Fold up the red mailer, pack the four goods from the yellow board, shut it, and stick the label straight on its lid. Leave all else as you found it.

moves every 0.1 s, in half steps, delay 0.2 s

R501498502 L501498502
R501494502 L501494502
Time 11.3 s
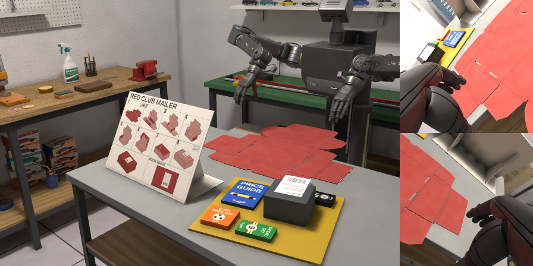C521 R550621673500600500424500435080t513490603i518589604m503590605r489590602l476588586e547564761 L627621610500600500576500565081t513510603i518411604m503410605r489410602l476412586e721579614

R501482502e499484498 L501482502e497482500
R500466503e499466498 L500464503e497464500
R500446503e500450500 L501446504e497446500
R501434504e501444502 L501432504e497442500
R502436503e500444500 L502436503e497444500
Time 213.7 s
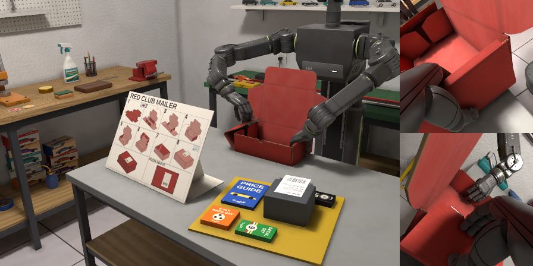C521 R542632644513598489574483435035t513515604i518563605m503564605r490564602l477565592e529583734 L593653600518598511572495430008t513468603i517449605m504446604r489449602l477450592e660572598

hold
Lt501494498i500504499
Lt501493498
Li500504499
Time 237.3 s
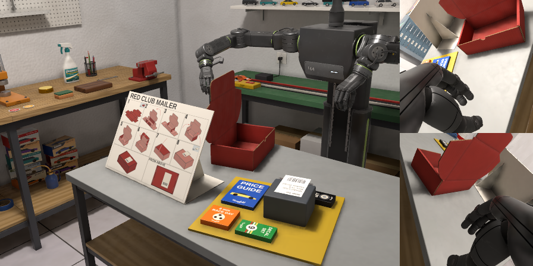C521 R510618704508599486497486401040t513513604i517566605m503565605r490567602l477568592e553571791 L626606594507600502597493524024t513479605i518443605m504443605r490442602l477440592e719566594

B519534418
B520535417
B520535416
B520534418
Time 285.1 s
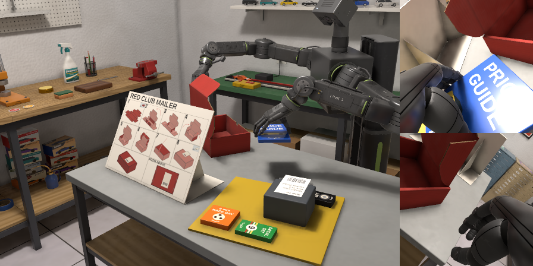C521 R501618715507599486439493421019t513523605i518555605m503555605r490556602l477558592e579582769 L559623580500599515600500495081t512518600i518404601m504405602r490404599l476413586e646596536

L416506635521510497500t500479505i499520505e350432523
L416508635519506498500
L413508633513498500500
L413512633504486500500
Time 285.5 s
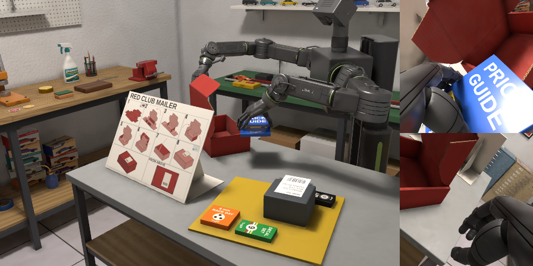C521 R501618715507599486439493421019t513523605i518555605m503555605r490556602l477558592e579582769 L546624603504597525599498489081t512518600i518404601m504405602r490404599l476413586e623586537

L411516632495472502500e333452604
L412520630485462504500e337454628
L419530616479456505500e353468641
L431540597479456507500e377488637
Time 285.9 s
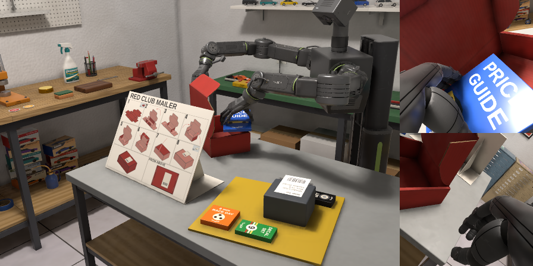C521 R501618715507599486439493421019t513523605i518555605m503555605r490556602l477558592e579582769 L531626624504596529600497495081t513518600i518404601m504405602r490404599l476413586e596576548

L451556570480462503500e407506617
L469568543483470503500e433520592
L486580520487478500500e454534564
L493584505488484501500e466538550
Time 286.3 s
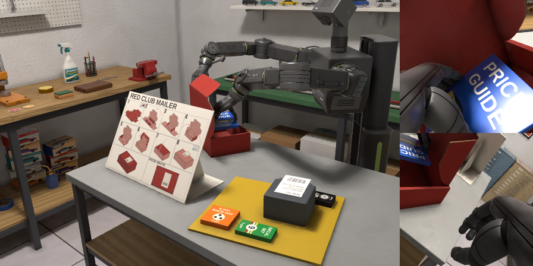C521 R501618716507599486439493421019t513523605i518555605m503555605r490556602l477558592e579582769 L518633641497598517598499519081t513518600i518404601m504405602r490404599l476413586e574572570

L497580501491488500500i499520506m500508501
L500572500494490499500
L500558500
L503544499
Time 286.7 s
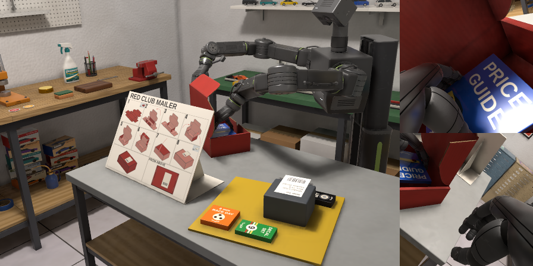C521 R501618716507599486439493421019t513523605i518555605m503555605r490556602l477558592e579582769 L516647644496599510595501530081t513518600i518404601m504405602r490404599l476413586e568578580

L503524499499498502500
L503510499
hold
hold
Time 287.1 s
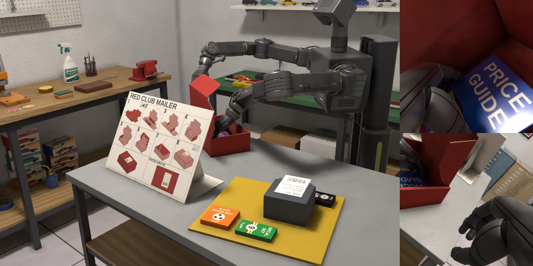C521 R501618716507599486439493421019t513523605i518555605m503555605r490556602l477558592e579582769 L516655644496600508595501533081t513518600i518404601m503405602r490404599l476413586e566583582

Lt502483505i499516505m500506501r500502501
Lt499495502i500505502m500502501r500501500
Lt500501500i500499500m500499500r500499500
Lt499501499i500499499m500498499r500498499l500499499
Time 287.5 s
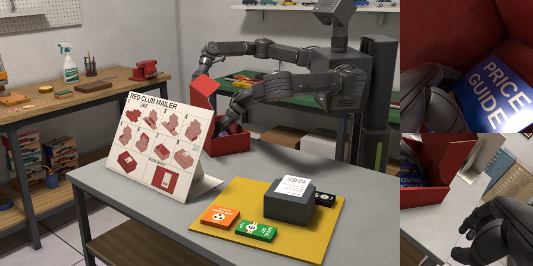C521 R501618716507599486439493421019t513523605i518555605m503555605r490556602l477558592e579582769 L516656644495600508594502533081t514518600i518404601m503404602r490404599l476413586e566583582

Lt499501499i500499499m500498498r500498498l500498499
Lt500502498i500499499m500498498r500497498l500497498
Lt503505496i500492494m500495496r500494496l500493495
Lt500507495i500493493m500494496r500494496l500490492
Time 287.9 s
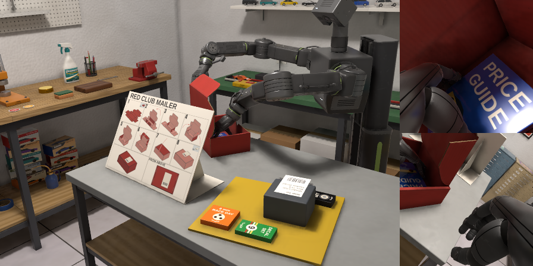C521 R501618716507599486439493421019t513523605i518555605m503555605r490556602l477558592e579582769 L516656644495600508594502533081t514520598i518402600m503402601r490402597l476413586e566583582

L503500499t498504497i500492492
Lt497501499i500496495
Lt499499500i500500499
Li500502502l499497497
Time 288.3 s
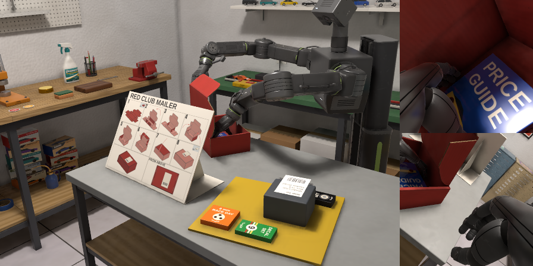C521 R501618716507599486439493421019t513523605i518555605m503555605r490556602l477558592e579582769 L516656644496600508594502533081t513526594i518395594m503396597r489396593l477405581e566583582

L503494499l499497497
L503470499500502500500
L505436498502504501500i500501501l499497497e510462489
L512396499508512502500e524446465
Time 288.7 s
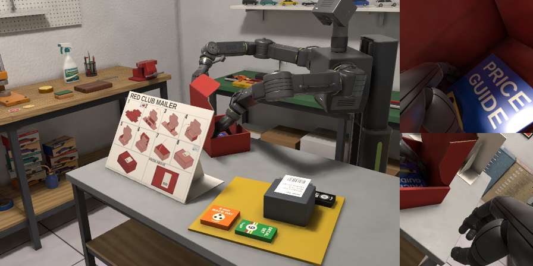C521 R501618716507599486439493421019t513523605i518555605m503555605r490556602l477558592e579582769 L516656644496600508594501533081t513526594i518395594m503396596r489395593l477404580e566583582

L521372497516522504500l499497497e541440440
L536370478523536503500l499497497e565454407
L549388451527550500500e593470379
L564422409529562497500l499497497e626502353
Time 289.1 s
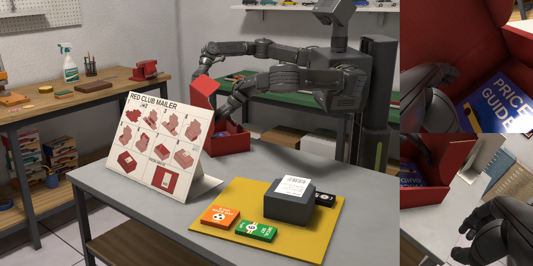C521 R501618716507599486439493421019t513523605i518555605m503555605r490556602l477558592e579582769 L517642644495599512596501528081t513526594i518396595m503396596r489395593l477404579e569576577

L574452376527566496500e653528349
L578474354522550496500l499497497e665546364
L577484344513524497500e668548390
L574488340502488496500l499497497
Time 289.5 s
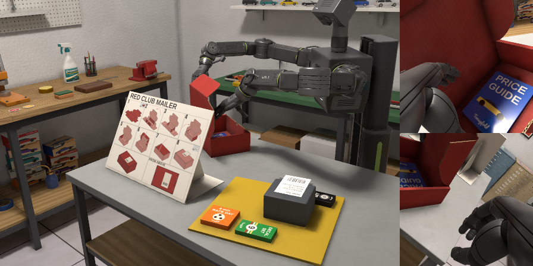C521 R501618715507599486439493421019t513523605i518555605m503555605r490556602l477558592e579582769 L528626629504596528600498492081t513525594i518396595m503396596r490395593l476402578e588573555

L569492340491460495500
L568492339485440495500
L564494337480432495500
L560494337479428494500
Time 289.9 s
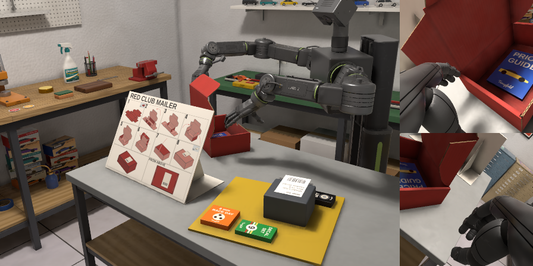C521 R501618715507599486439493421019t513523605i518555605m503555605r490556602l477558592e579582769 L540624603503595530600497498081t513525594i518396595m503396596r490395593l476401577e615582539

L552494338479428494500
L535496341480432495500
L515498342484438496500l500499499
L486500345486446497500e510508503
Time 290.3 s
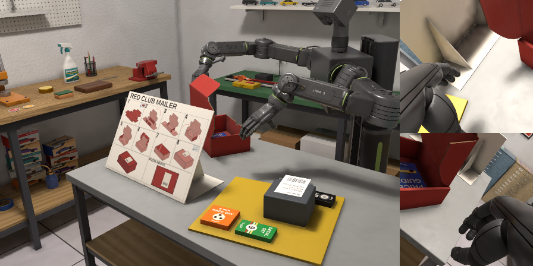C521 R501618715507599486439493421019t513523605i518555605m503555605r490556602l477558592e579582769 L548623579496598521594497533081t513525594i518396595m503396596r490395593l476400576e635591535

L463502347488452496500e482498500
L437504349490460497500
L420506352492464498500
L408506355493466501500
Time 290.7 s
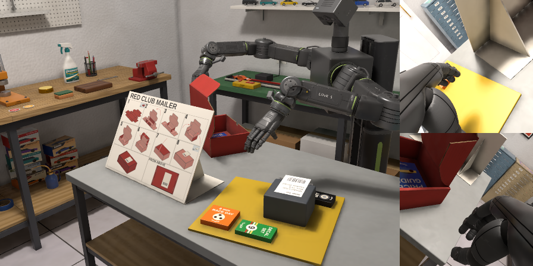C521 R501618715507599486439493421019t513523605i518555605m503555605r490556602l477558592e579582769 L546623549493599511576498565081t513525594i518396595m503396596r490395593l476399575e639593535

L403506355495468502500
L402508357495468502500
L404510357495468502500e379454531
L408516364493470501500e364466543
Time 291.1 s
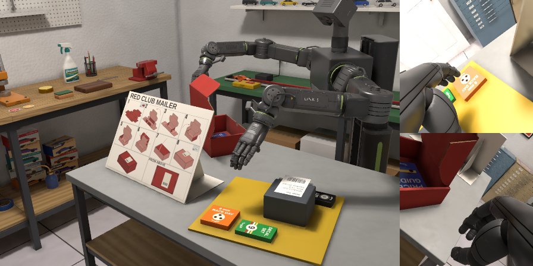C521 R501618715507599486439493421019t513523605i518555605m503555605r490556602l477558592e579582769 L530624525492599508563499578081t513525594i518396595m503396596r490395593l476399575e627588536

L416526374492472503500e358484556
L440562411492480503500e383514551
L465600449494488504500
L488614478
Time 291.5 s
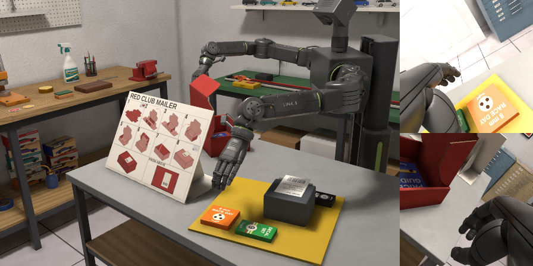C521 R501618715507599486439493421019t513523605i518555605m503555605r490556602l477558592e579582769 L516627505492600506551499586081t513525594i518396595m503396596r490395593l476399575e606582542

L500604491
L503570499
hold
hold
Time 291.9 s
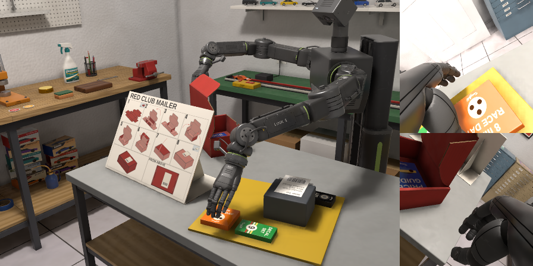C521 R501618715507599486439493421019t513523605i518555605m503555605r490556602l477558592e579582769 L511646498491600503547501588081t513525594i518396595m503396596r490395593l476399575e596588547

hold
hold
L501516498500498500500t500499501i500504503m500503502r500503502l501503503
L499532497t500494504i500509506m500509506r500509506l501508507
L499532497t500490507i500513508m500512508r500512508l501511509
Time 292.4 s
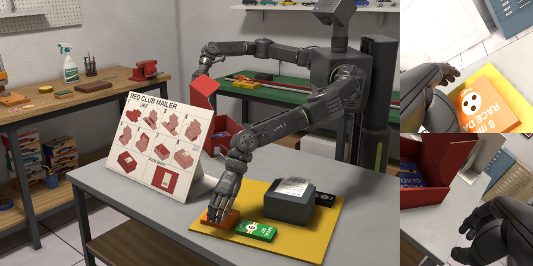C521 R501618715507599486439493421019t513523605i518555605m503555605r490556602l477558592e579582769 L511649498490599503546502589081t513525594i518396595m503396596r490395593l476399575e595590547

Lt500490506i500514507m500512506r500512507l500511508
Lt500492504i500514504m500513503r500512504l500509506
Lt500495502i500512502m500512501r500513502l500509505
Lt500495503i500509501m500510501r500511500l500507504
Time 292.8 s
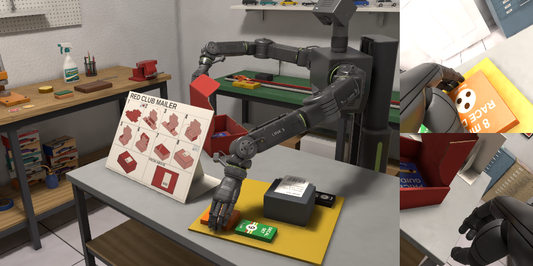C521 R501618715507599486439493421019t513523605i518555605m503555605r490556602l477558592e579582769 L511654497491600503546502589081t513517600i518409603m503407604r490407601l477410584e593593549

L503498504t500506497i500500501m500511501r500511500l500506503
Lt500495501i500504501m500501501r500499500l500505502
Lt500480505i500509501m500501501r500501500
Lt500468506i500515500m500502500l500501500
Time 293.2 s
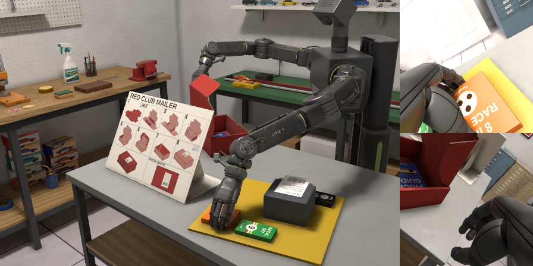C521 R501618715507599486439493421019t513523605i518555605m503555605r490556602l477558592e579582769 L511653497490599503546502589081t513517601i518418605m504418605r490419602l477419590e593593549

Lt499474505i500512501m500502500r500503500
L502494501i500514501m500504500r500504501l500502501
L502484501i500517501m500506500r500506501l500504502
L502462501500500500500t497479502i500519501m500507500
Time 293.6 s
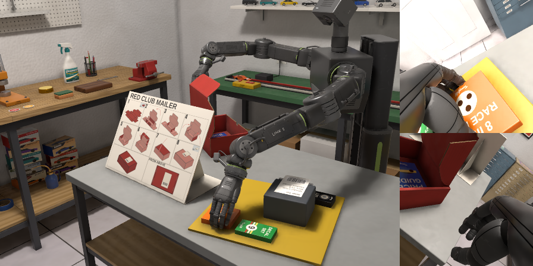C521 R501618715507599486439493421019t513523605i518555605m503555605r490556602l477558592e579582769 L511653497491600503546502589081t514511603i518418605m503417605r489418602l477420590e593593549

L504438502t497477502i500520501m500508500l501502501
L504414502t497476502l501502501
L504404502
L503426504
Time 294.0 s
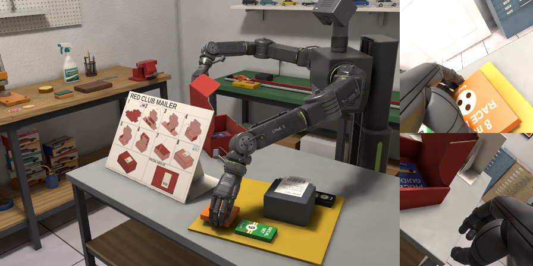C521 R501618715507599486439493421019t513523605i518555605m503555605r490556602l477558592e579582769 L511649497491600503546502589081t514510603i518417605m503417605r489418602l477422591e594591548

Lt496476502i500521501r501506501
L504486502
hold
hold
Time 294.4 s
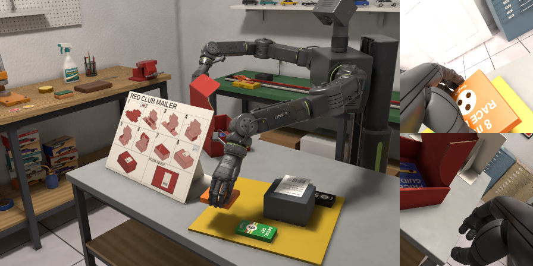C521 R501618715507599486439493421019t513523605i518555605m503555605r490556602l477558592e579582769 L511636497491600503546502589080t514510603i518417605m503417605r489417602l477422591e596586547

L503496504
L506474510500502500500e501484498
L513438518500504500500
L532422543500508500500
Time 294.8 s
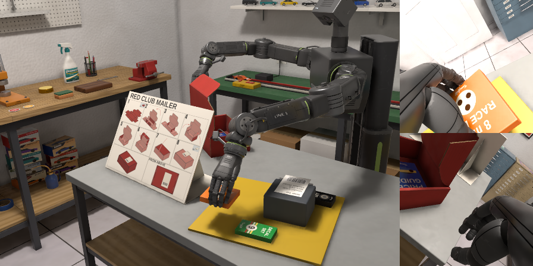C521 R501618715507599486439493421019t513523605i518555605m503555605r490556602l477558592e579582769 L511636497491600503546502589081t513510603i518417605m503417605r490417602l477422591e596586547

L556438580500516500500
L579464609500522500500
L591484626503528499500
L592490632503528499500t497477502i499522501m501509500l499501500
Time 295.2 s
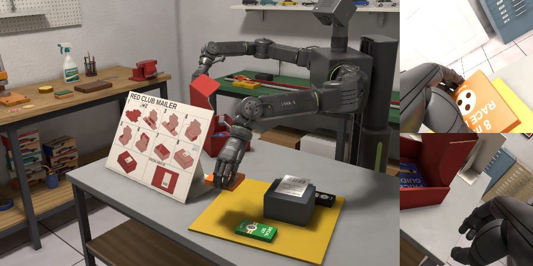C521 R501618715507599486439493421019t513523605i518555605m503555605r490556602l477558592e579582769 L516626505491600503551502586080t513510603i518417605m503417605r490417602l477422591e605581543

L592492634503528499500
L592492634503528499500
L593492635504530497500
L590492633504530497500
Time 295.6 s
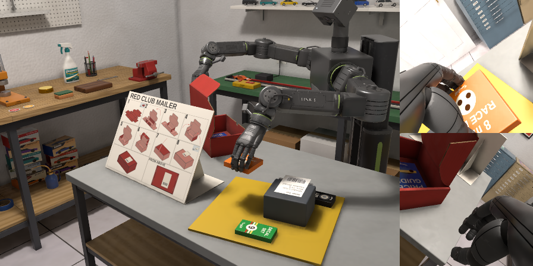C521 R501618715507599486439493421019t513523605i518555605m503555605r490556602l477558592e579582769 L530624524491599504562503578080t513510603i517417605m504417605r490417602l477423591e625587536

L583494634504532497500
L567494634505536498500
L547496638507542499500
L523498641512548499500
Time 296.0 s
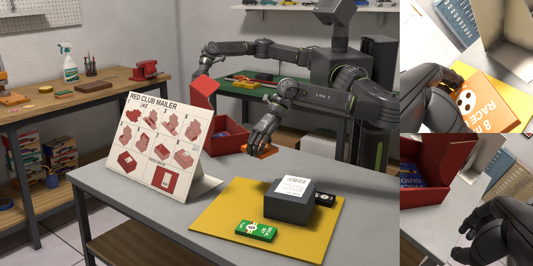C521 R501618715507599486439493421019t513523605i518555605m503555605r490556602l477558592e579582769 L546623549492599506576502565080t513510603i517417605m504417605r490417602l477422590e637592535

L499502643513554500500
L478504646515560501500
L462504647517564502500
L452504648517568502500t498478502i500523501l500500501e407456511
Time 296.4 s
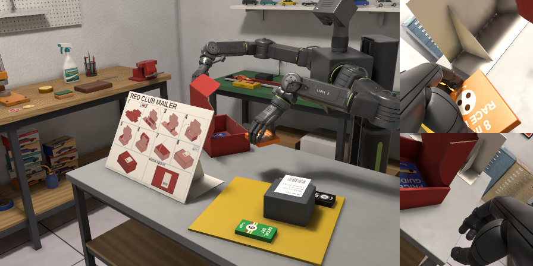C521 R501618715507599486439493421019t513523605i518555605m503555605r490556602l477558592e579582769 L549623572494599513591500542080t513510603i517417605m504417605r490417602l477422590e638592535

L448504648519568503500e396448519
L443506648516562504500
L442506646513554505500
L438508646509538505500
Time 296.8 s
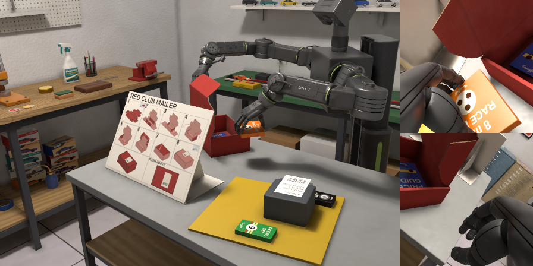C521 R501618715507599486439493421019t513523605i518555605m503555605r490556602l477558592e579582769 L541624597501597523600498505080t513510603i518417605m504417605r490417602l477422591e623585537

L432510643504520504500
L428512643497500505500
L423514640490480506500e351462617
L420516637486464506500e355464640
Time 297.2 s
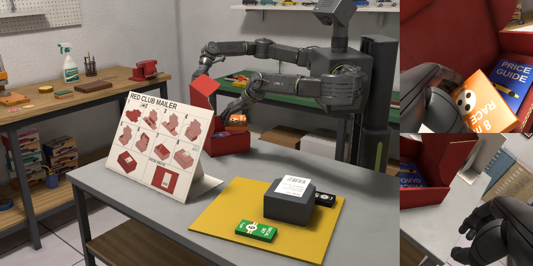C521 R501618715507599486439493421019t513523605i518555605m503555605r490556602l477558592e579582769 L530626621505596526599500484080t513510603i518417605m504417605r490417602l477422591e602577545

L421522630483454507500e366474659
L429530614481452506500t499479503e388488661
L442542592481456506500e413506646
L462556562482464504500e437518620
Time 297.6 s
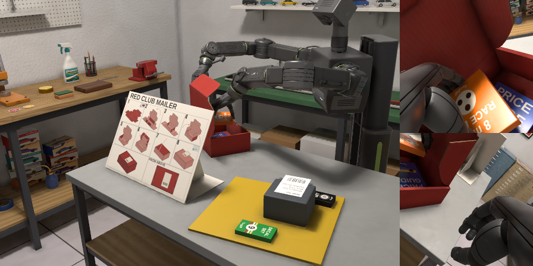C521 R501618715507599486439493421019t513523605i518555605m503555605r490556602l477558592e579582769 L518628640499598520600501500080t513510603i518417605m504417605r490417602l477422591e578571566

L478572534486472502500
L490576515488478501500m500507500r500505500l499499500
L496576504491484500500
L500564500493488501500
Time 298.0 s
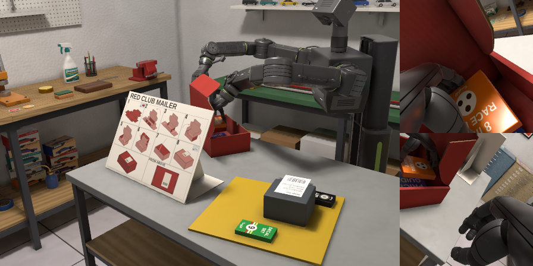C521 R501618716507599486439493421019t513523605i518555605m503555605r490556602l477558592e579582769 L510639653495600507597504524081t512512602i518419605m504418605r490418603l477423591e566572587

L501552498
L503534499t500477503l500501500
hold
L501506498
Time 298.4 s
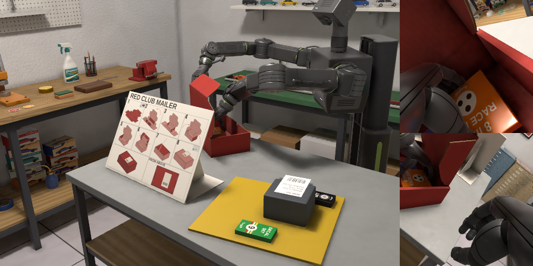C521 R501618716507599486439493421019t513523605i518555605m503555605r490556602l477558592e579582769 L509650653494600503595504530081t512512602i518419605m504418605r490418602l476422591e563579593

hold
hold
hold
hold
hold
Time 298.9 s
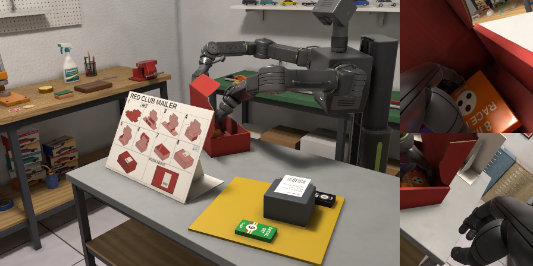C521 R501618716507599486439493421019t513523605i518555605m503555605r490556602l477558592e579582769 L509651653494600503595505530081t513512603i518419605m504418605r490418602l477422590e563580593

L502500496
L503502495
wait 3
Lt499483503i499518501m499505500l500499500
Lt499494502i500507501m500502500r500502500l501500500
Lt500501500i500499500m500499500r500499500l500499500
Lr500498500
Lt500499500i500498500m500497500r500497500l499498499
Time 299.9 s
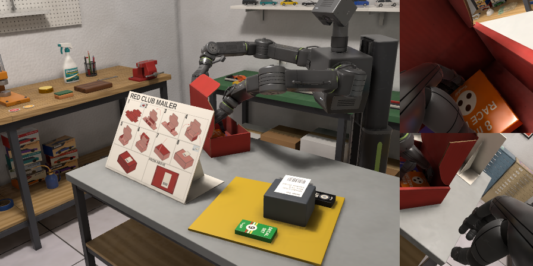C521 R501618716507599486439493421019t513523605i518555605m503555605r490556602l477558592e579582769 L509651653494600503595504530081t514513602i518419605m504418605r490419602l477421590e563580593

Lt499500500i500498500m500497500r500497500l500498499
Lt500502499i500496500m500494500r500494500l500495498
Lt499505497i500490497m500490498r500490497l500490495
Lt499503498i500492497l500489494
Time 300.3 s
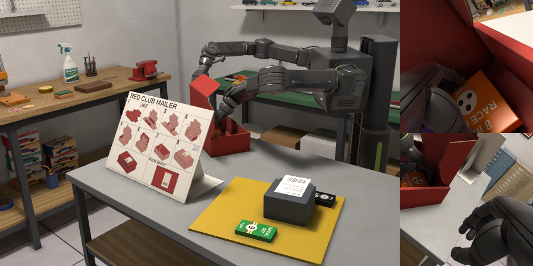C521 R501618716507599486439493421019t513523605i518555605m503555605r490556602l477558592e579582769 L509652653494600503595504530081t514515602i518416605m504415605r490416602l477421590e563581593

Lt499499500m500495498r500495498
hold
Lt500497501l499497498
hold
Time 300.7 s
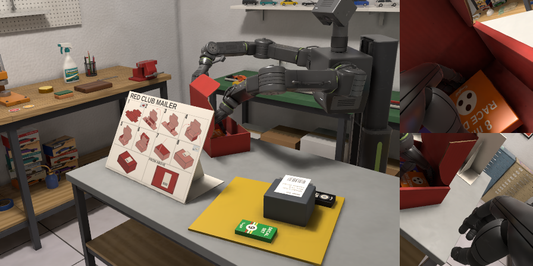C521 R501618716507599486439493421019t513523605i518555605m503555605r490556602l477558592e579582769 L509652653494600503595505530081t513519599i518407603m504406604r490407600l477411585e563581593

hold
hold
hold
L503494499
L503472499500502500500e503482499
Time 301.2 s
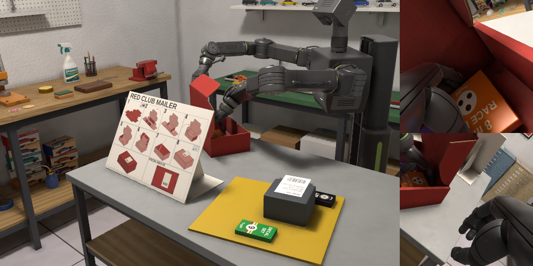C521 R501618716507599486439493421019t513523605i518555605m503555605r490556602l477558592e579582769 L509652653494600503595505530081t513515601i518406602m504406603r490406600l476407583e563581593

L505440498503504499500e509466487
L514402498510514503500e521446463
L526378493518524505500e536440433
L544386466525530504500
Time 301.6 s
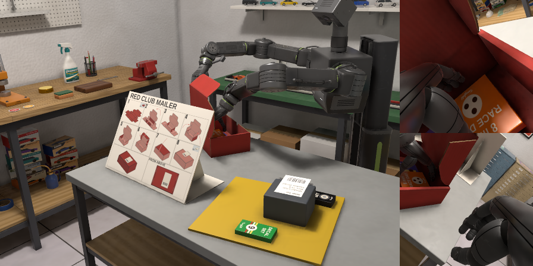C521 R501618716507599486439493421019t513523605i518555605m503555605r490556602l477558592e579582769 L509648653494600503596505529081t513515601i518406602m504406603r490406600l476407583e563578592

L558412429526530502500
L572446388525526499500
L578472367521522497500e618520342
L562488395514516498500e600518382
